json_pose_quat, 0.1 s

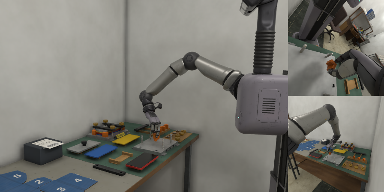R 455 -246 927, 0 -1 -100, -50 86 0, 10, tips 13 24 104, 12 55 105, 5 38 53, -9 36 47. Base. Camera 361 1003 1307, 12 -98 -15, -99 -13 2
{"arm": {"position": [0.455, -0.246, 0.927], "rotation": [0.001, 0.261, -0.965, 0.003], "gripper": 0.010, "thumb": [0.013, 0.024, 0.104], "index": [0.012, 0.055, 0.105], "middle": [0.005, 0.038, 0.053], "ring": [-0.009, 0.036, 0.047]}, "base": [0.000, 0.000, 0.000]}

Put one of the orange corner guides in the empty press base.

{"arm": {"position": [0.451, -0.204, 0.921], "rotation": [0.002, 0.479, -0.878, -0.004], "gripper": 0.000, "thumb": [0.014, 0.041, 0.099], "index": [0.016, 0.038, 0.100]}}
